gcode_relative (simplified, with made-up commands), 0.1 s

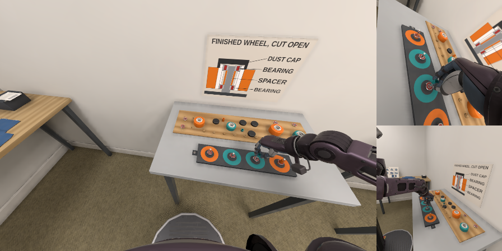R 367 -281 921, 0 0 -100, 82 57 0, 1, tips 13 32 104, 21 50 106, 5 43 104, -9 36 47, -18 35 43. Base. Camera 128 -3 1362, 66 1 -75, 1 -100 0

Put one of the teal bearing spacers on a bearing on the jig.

G91 G1 X1.0 Y-1.0 Z-3.0 A0.0 B0.0 C0.0 S0.0
